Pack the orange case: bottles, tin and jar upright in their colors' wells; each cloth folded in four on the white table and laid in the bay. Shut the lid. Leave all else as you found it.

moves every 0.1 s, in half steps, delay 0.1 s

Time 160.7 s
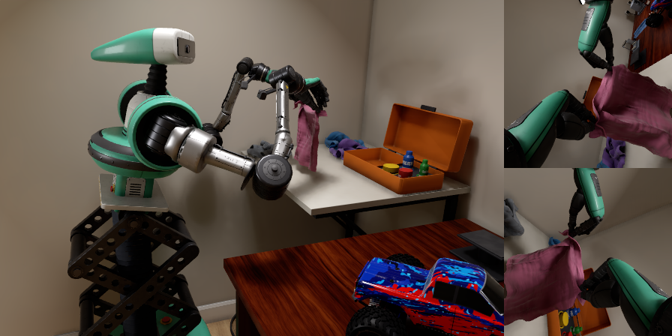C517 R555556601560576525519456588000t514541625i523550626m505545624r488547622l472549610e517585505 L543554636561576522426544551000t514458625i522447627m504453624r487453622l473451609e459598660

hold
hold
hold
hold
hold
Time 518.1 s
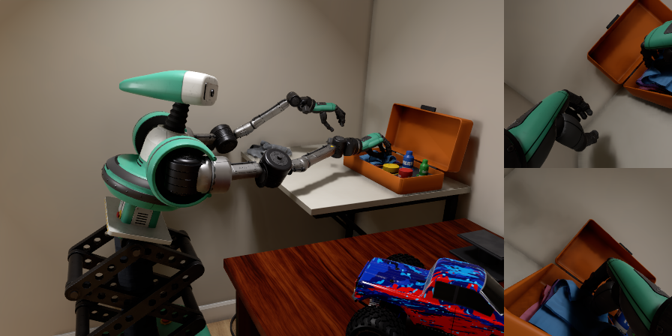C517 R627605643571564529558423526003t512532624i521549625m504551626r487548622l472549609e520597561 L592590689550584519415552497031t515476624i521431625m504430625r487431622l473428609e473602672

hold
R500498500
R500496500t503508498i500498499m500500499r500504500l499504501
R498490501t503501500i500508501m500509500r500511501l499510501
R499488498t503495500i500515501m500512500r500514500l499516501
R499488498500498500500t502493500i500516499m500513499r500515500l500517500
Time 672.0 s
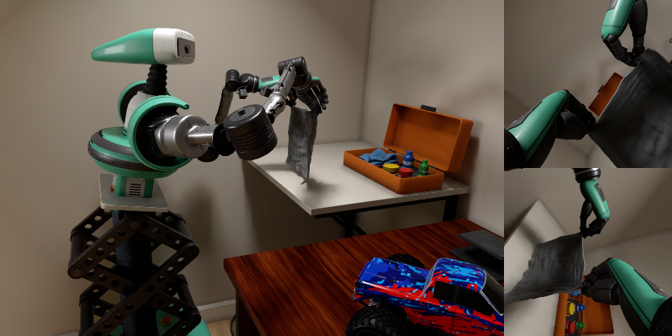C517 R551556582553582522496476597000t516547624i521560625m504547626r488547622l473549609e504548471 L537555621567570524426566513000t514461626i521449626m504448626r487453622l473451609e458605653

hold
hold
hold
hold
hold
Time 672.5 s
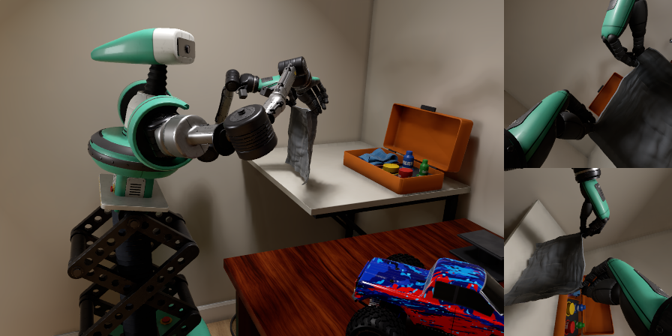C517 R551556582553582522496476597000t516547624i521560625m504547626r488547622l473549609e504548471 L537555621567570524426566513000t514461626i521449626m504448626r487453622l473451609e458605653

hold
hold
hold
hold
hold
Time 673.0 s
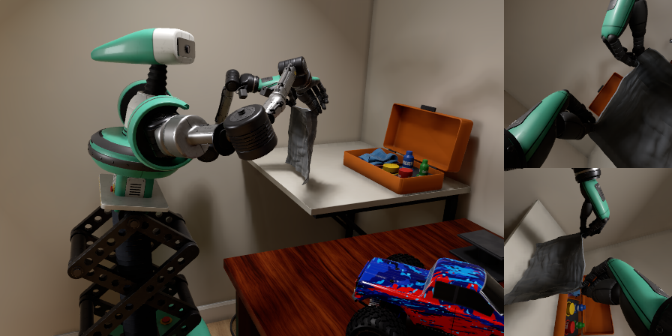C517 R551556582553582522496476597000t516547624i521560625m504547626r488547622l473549609e504548471 L537555621567570524426566513000t514461626i521449626m504448626r487453622l473451609e458605653

hold
R499502498499498498500 L498504501
R499506498496496498500 L498508501
R500512500496496498500 L497514499
R501518502494494499500 L497520499500498500500
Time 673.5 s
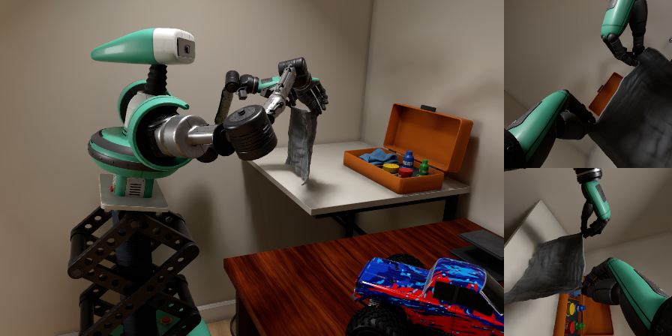C517 R551557582553582522494478597000t516547624i521560625m504547626r488547622l473549609e504548471 L537556621567570524426566513000t514461626i521449626m504448626r487453622l473451609e457606653

R503526501492490498500 L498526501
R504530499492488498500 L501530502
R512532504492488498500 L510534505501500502500
R520534508493490500500 L521534510499500503500
R527532511494492502500 L527530511498500504500
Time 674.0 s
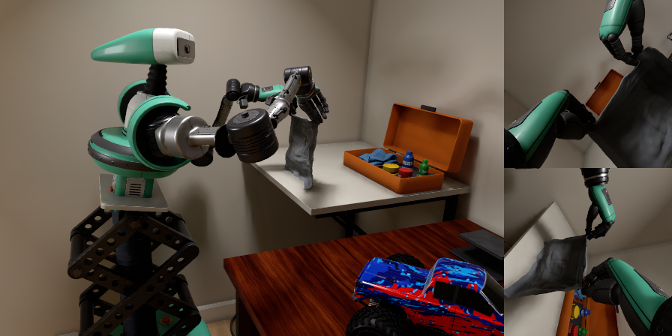C517 R553564582553582521485484598000t516547624i521560625m504547626r488547622l473549609e505550472 L538564622567570525426566513000t514461626i521449626m504448626r487453622l473451609e452610654

R531528511494494502500 L529528512498500504500
R531524511495496503500 L532524512499500506500
R531524511495496503500 L532524512
R532524512498498504500e513498520 L530522514499500503500
R533526510499502503500 L530526514498500504500
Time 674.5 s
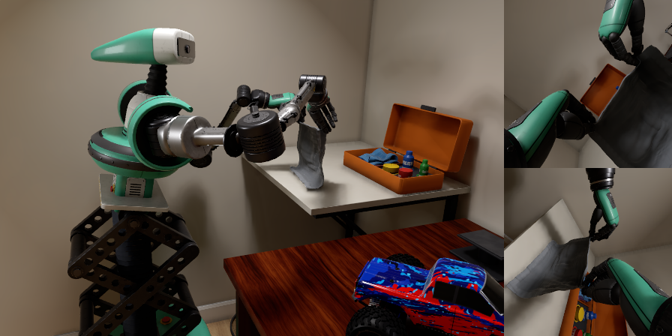C517 R562573586549585520481488597000t516547624i521560625m504547626r488547622l473549609e510551479 L548572625563574524423563512000t514461626i521449626m504448626r487453622l473451609e451612654

R531524511499504503500 L530526514
R530526509499502503500 L528524510499500503500
R525522510501502502500 L523520509499500503500
R519516507501502502500 L519516507
R512510504 L513512506
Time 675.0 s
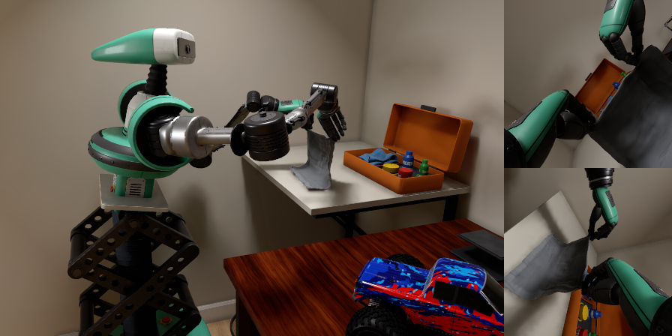C517 R569579589547586519483488598000t516547624i521560625m504547626r488547622l473549609e513553483 L554578628561576523421561511000t514461626i521449626m504448626r487453622l473451609e451612653

R508506502 L508506505500500500500
hold
hold
hold
hold
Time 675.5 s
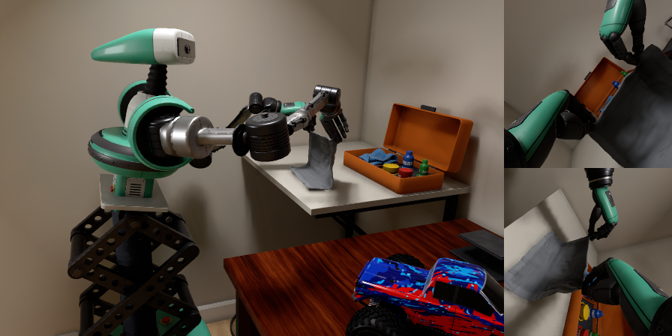C517 R570580589547586519483488598000t516547624i521560625m504547626r488547622l473549609e513553484 L556579629561576523421561511000t514461626i521449626m504448626r487453622l473451609e451612653

hold
R500500500501502502500 L500500500
R503504501 L504504502
R505508504501504502500 L510508505498500501500
R508514509502506503500 L518514510499500503500
R512518511503510505500 L526518514499502503500
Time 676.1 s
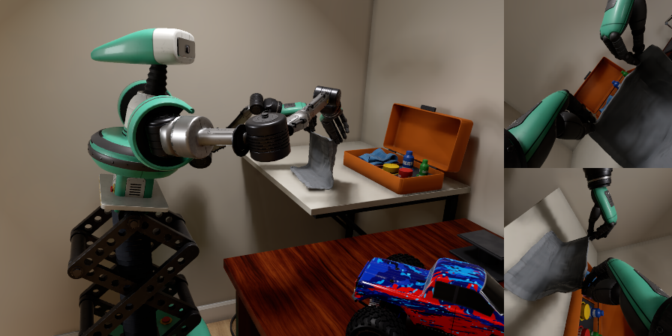C517 R571581590546587519486487598000t516547624i521560625m504547626r488547622l473549609e514554485 L557580629561576522421560510000t514461626i521449626m504448626r487453622l473451609e452612653

R518526512504512507500 L534524516499502503500
R522530515507514507500 L538530518499502503500
R524534515507516507500 L540536517499502503500
R529536515505516508500 L540538517499502503500
R531538515504514507500e510508522 L539538515501502504500
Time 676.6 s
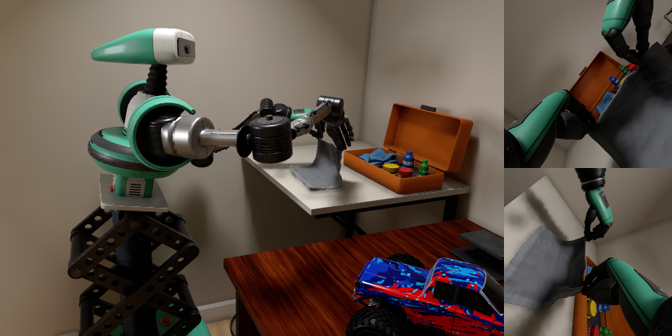C517 R576589593542589517499481598000t516547624i521560625m504547626r488547622l473549609e516557490 L567589634559578521419558511000t514461626i521449626m504448626r487453622l473451609e453611653

R533540514503512505500e509508525 L536538515501502504500
R531534511503510505500e508510523 L530534514
R524526508504508502500e507508517 L523526509499500503500
R516520506503506501500 L515520505
R511510502 L509510503
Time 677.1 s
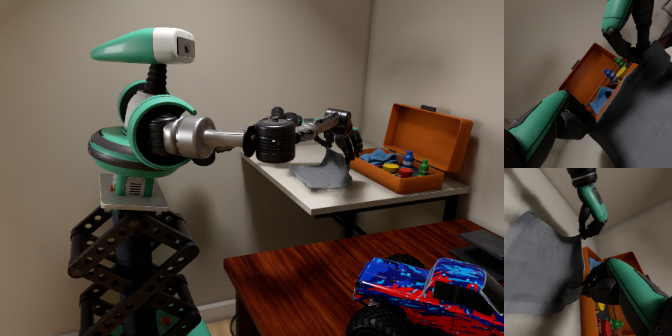C517 R584599597539591516510478597000t516547624i521560625m504547626r488547622l473549609e518559495 L576598637556580521417555512000t514461626i521449626m504448626r487453622l473451609e456609651

R504502502
R500500500500500500500
hold
R500498500 L500500500
hold
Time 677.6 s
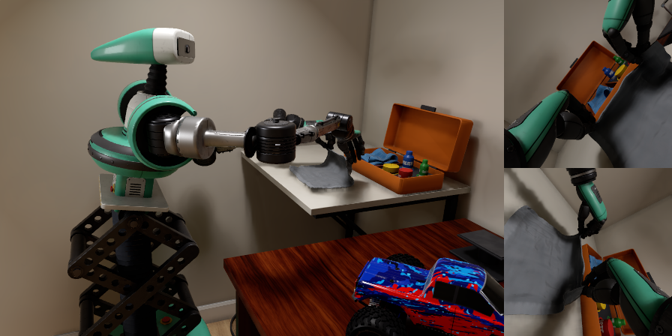C517 R585599597539591516510478597000t516547624i521560625m504547626r488547622l473549609e519559496 L576598637556580521417555512000t514461626i521449626m504448626r487453622l473451609e456609651

R498496501 L497498499
R496492501497498499500 L492492498
R494486502493496497500 L486488500
R491482501491494497500 L480484499497500499500
R484480501488490496500 L475482498
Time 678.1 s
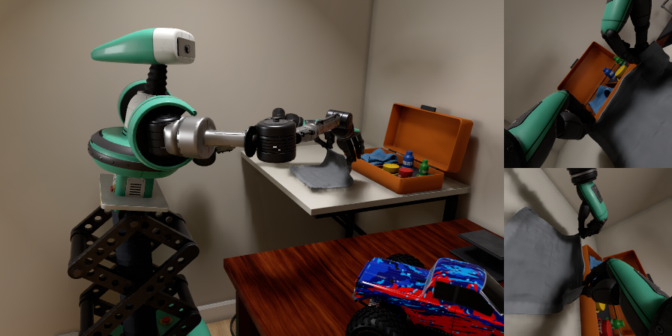C517 R585598597540591515509480598000t516547624i521560625m504547626r488547622l473549609e519558496 L575597637556580521417555512000t514461626i521449626m504448626r487453622l473451609e455609652

R476480499483488497500 L471480495498498501500
R470482498481486496500 L465482494
R465486494482486498500 L465486494498498501500
R462492494482484498500 L464494492497498502500
R462500494480486499500 L463500491497498502500
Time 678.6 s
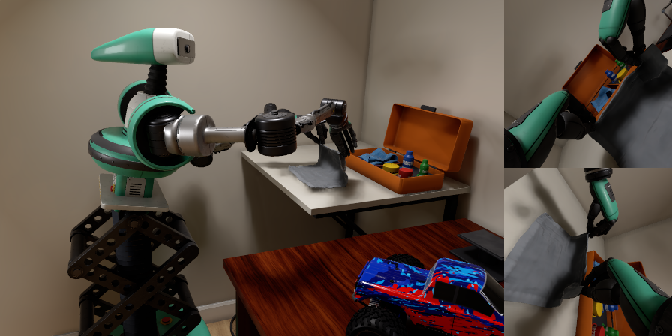C517 R577593596542590506496496600000t516547624i521560625m504547626r488547622l473549609e518554497 L566593636555581520417555509000t514461626i521449626m504448626r487453622l473451609e451612653

R462508494479486501500 L463508491498496504500
R462516494479486501500e501486504 L463516491498496504500e476514506
R463522491479488501500 L463522491498498504500
R461524492481488503500 L463524491497498502500
R461528492479488504500 L461528492497496502500
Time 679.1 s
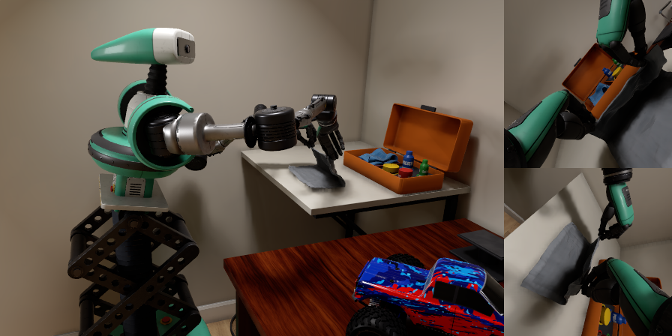C517 R568597594542590495484513598000t516548624i521560625m504547626r488547622l473549609e518551497 L557596633553583519415553506000t514461626i521449626m504448626r487453622l473451609e446615654

R461534492478488507500 L461534492496496505500
R465534494481490508500 L464534492496496505500
R471532495484492505500 L471530495
R478524495489492502500 L481524496499498503500
R485516495492496503500 L487516499
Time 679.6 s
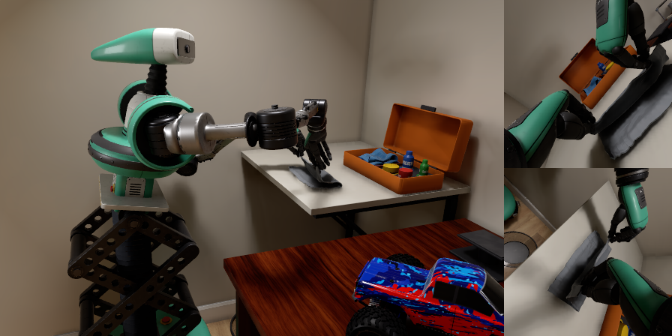C517 R558606592539590483473529592000t516548624i521560625m504547626r488547622l473549609e519552500 L547605631550585518414551502000t514461626i521449626m504448626r487453622l473451609e435621653

R493510497 L493508500
R497504499498500501500 L497504499498500501500
hold
hold
hold
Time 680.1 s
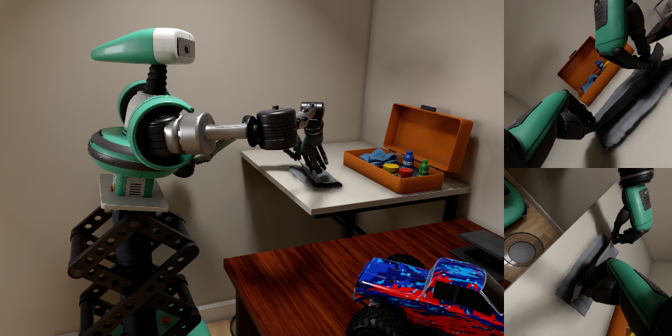C517 R556608591539590481471531591000t516548624i521561625m504547626r488547622l473549609e519552500 L545607631549585517413550501000t514461626i521449626m504448626r487453622l473451609e434622653

R498502497 L497500499500498500500
R495506496498498501500 L494504499
R492512495497498502500 L491508497497496499500
R488514496495498503500 L488510496497494499500
R484520494493496504500e500498500 L482514495497494499500
R482522495493496504500 L480518494496492501500
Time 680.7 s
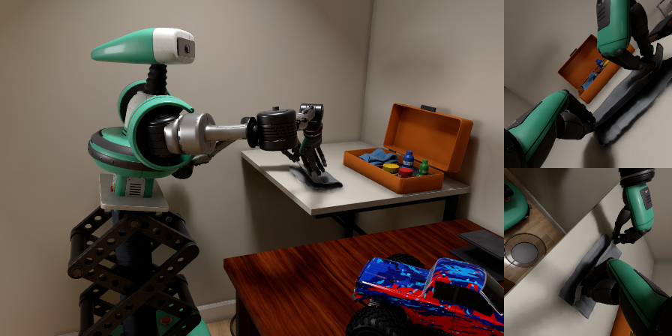C517 R554610590537590479469533589000t516548624i521561625m504547626r488547622l473549609e519553501 L543609630549585517414550497000t514461626i521449626m504448626r487453622l473451609e432624652

R484520494496498505500 L482516495496492501500
R487516494496500505500 L485512495497492499500
R491512497 L491508497
R494508499499500503500 L494506499497498499500
hold
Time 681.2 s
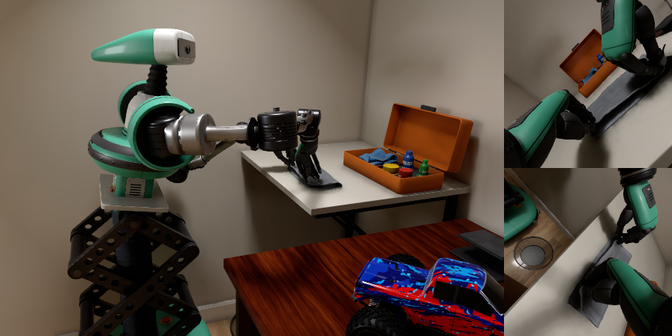C517 R551615589534591477467535588000t516548624i521561625m504547626r488547622l473549609e520554501 L540613628548586518414550491000t514461626i521449626m504448626r487453622l473451609e429627649

hold
hold
R501500497t500505498i500496499m500499499r500502500l499502501 L497498499t502488496i499506498m501502498r500498500l499498500
R499500496504500502500t499494501i500501500m499507500r499510501l497510501 L497498499500498500500t502499498i500496500m500494499r500492500l498491501
R499500496509500503500t500487500i500507500m499518500r500516501l498518501 L497498502t501512499i500485501m500485500r499483500l497481501
R500500493512500504500t500482500i500508500m500521500r500517500l501519500 L496498501t501517499i500480500m500488499r500482500l500479500
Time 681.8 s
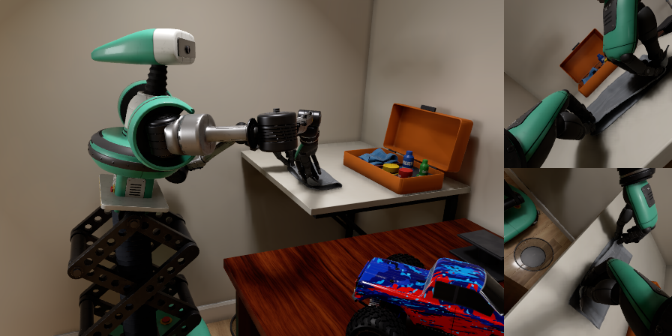C517 R550615589533592479466532588000t516546624i521562626m504550625r487552622l471554610e519555499 L539613628548586517414550489000t514462625i521448626m504445625r487449622l471446610e428627649

R500498493515500505500t499480500i500507500m500515500l501511499 L493496500500498500500t500516499i500482498m500486500r501487500l501486499
R501498490517500508500t499487500m500507500r500508499l501507499 L493494500t500509500i500491498m500492500r501490500l501492499
R501498490520500508500r500505500l501503499 L491492501498498501500t500503500l501496500
R501500490519500507500m500501500r500503500 L492492503m500499500l501498500
R501500490516500506500 L492494503498498501500
